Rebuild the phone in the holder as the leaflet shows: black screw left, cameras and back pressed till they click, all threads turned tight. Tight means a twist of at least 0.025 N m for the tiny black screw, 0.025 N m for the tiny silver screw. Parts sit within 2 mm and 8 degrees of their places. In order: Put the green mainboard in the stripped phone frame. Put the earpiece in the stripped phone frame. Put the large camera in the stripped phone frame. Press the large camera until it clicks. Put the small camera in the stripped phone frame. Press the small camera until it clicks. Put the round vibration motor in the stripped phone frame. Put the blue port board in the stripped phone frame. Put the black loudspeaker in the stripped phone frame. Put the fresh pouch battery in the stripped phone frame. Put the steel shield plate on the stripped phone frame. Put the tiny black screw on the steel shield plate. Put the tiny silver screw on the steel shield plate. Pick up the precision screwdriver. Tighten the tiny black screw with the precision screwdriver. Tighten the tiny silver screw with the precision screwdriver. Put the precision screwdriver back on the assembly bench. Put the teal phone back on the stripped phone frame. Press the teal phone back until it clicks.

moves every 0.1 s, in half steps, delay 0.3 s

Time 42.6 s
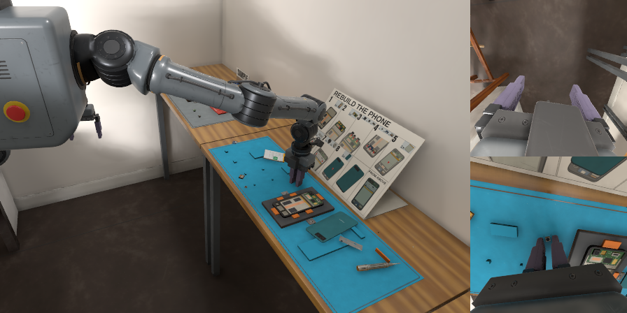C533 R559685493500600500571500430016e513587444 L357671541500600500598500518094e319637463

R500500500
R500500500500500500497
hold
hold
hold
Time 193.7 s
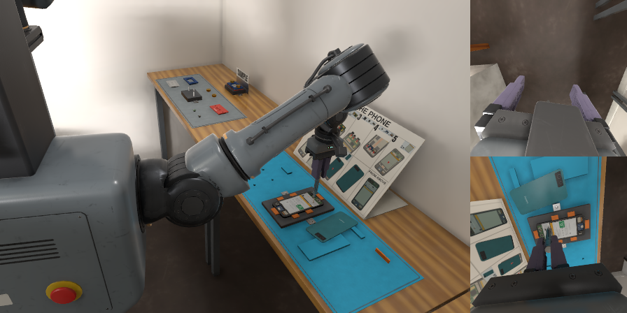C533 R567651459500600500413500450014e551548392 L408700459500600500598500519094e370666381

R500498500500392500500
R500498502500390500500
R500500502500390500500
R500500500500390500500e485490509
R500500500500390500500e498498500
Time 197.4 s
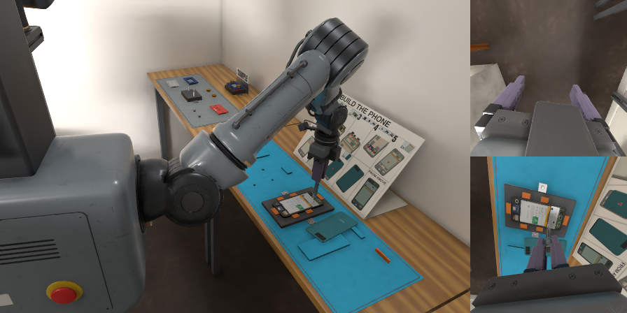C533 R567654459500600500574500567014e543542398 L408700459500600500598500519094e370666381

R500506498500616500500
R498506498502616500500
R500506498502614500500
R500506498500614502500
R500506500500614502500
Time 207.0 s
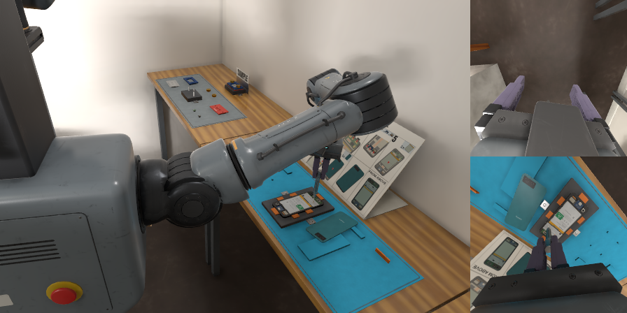C533 R567651459500600500403500524014e558559389 L408700459500600500598500519094e370666381

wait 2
R506490491502490498500
R514480477501478494500
R528480456499458486500
R541490435498438480500
R545496424496428478500e484446438
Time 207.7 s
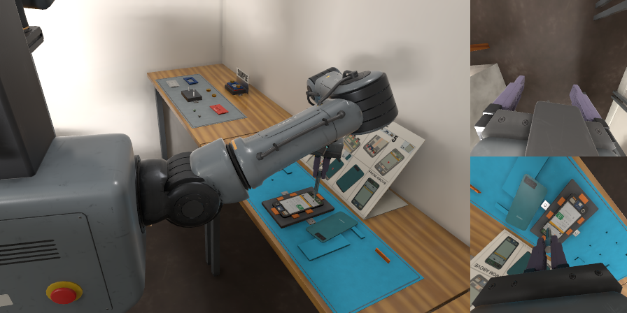C533 R568650459501600500402501521014e558558388 L407700459500600500598500519094e370666381

R548498422493424475500
R548498422489424474500
R548500422485426474500
R548500422483428473500
R548502422481428473500
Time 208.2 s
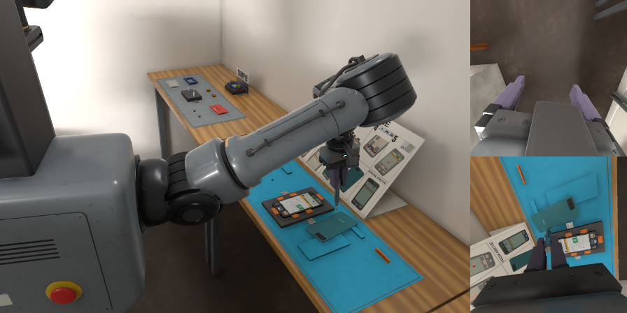C533 R579647441518598503409518463014e554546373 L408700459500600500598500519094e370666381

R548504422476428472500
R547508424472430471500
R547512424470432471500
R545520424468434471500
R535538438473448477500
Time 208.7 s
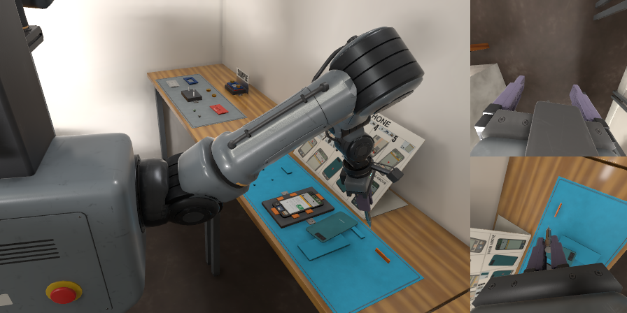C533 R592648420540591507461524411014e547535361 L408700459500600500598500519094e370666381

R525556459481466483500
R512552479488482492500
R503538495
R500520500
hold
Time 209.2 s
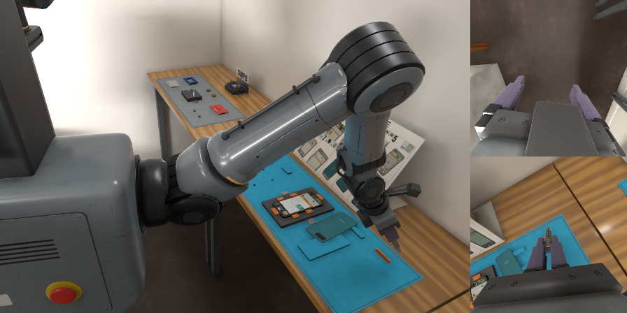C533 R603657402556582510515502401014e546535359 L408700458500600500598500519094e370666381

hold
hold
R492512500501500504509
R483524497500500508500
R475530497497500519500
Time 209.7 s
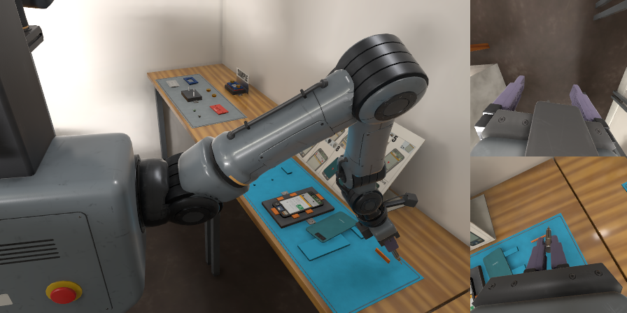C533 R603662401556582510518500402014e549538361 L408700459500600500598500519094e370666381

R466538494493500530500
R466540494492500536509
R468544494493500540500
R471548495494500542500
R475550495492500542500
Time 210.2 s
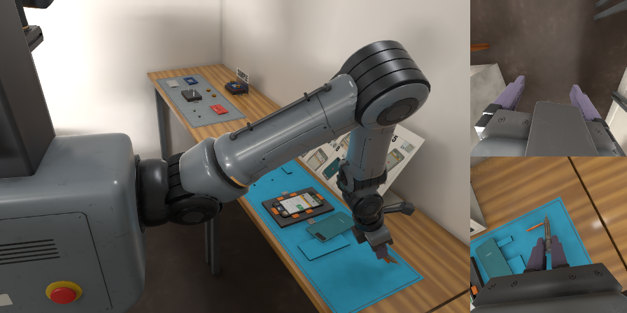C533 R597669400542591508518500402015e551540361 L407700459500600500598500519094e370666381

R481544495493500538500
R487536498495500527500
R494524499497500517500
R498516498498500509500
hold
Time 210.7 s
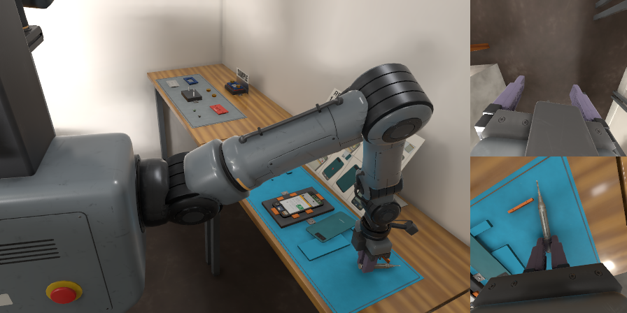C533 R590682399506600501518500402015e556549365 L408700459500600500598500519094e370666381

R498504498500500500510
R498502500500500500509
hold
R500502500
hold
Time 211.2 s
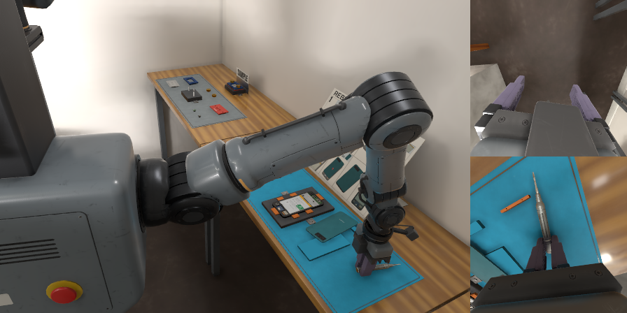C533 R590685399500600500518500402015e558553366 L408700459500600500598500519094e370666381

hold
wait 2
R500478502500502500540
R499460506500510500540
R495468519500540500540
R488484535498570498540
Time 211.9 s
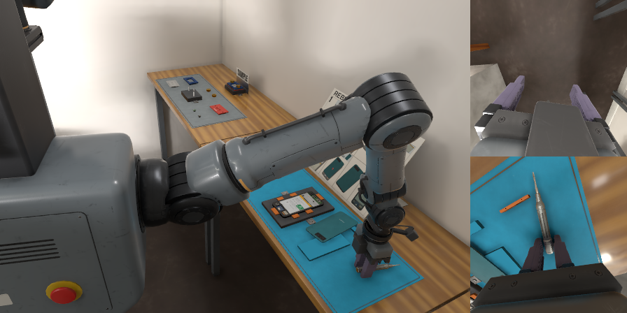C533 R590685399500600500518500402024e559553367 L408700459500600500598500519094e370666381

R486492545498584498540
R486496547498588498540
R490498545497588496528
R488498545497588496500
R488498545497588496500
